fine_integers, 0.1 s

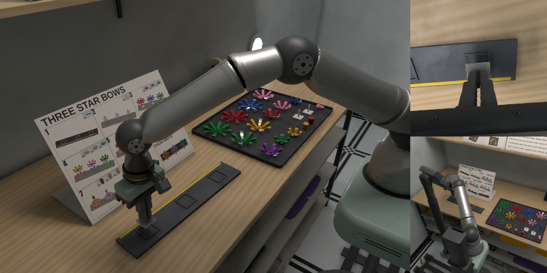R 505 482 865, 0 0 -100, 7 100 0, 5. Camera 50 863 1455, 49 -68 -53, -81 -59 0
50497,48156,86509,1159,31355,-26,470

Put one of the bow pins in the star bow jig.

50470,48092,86110,1157,31359,-22,33
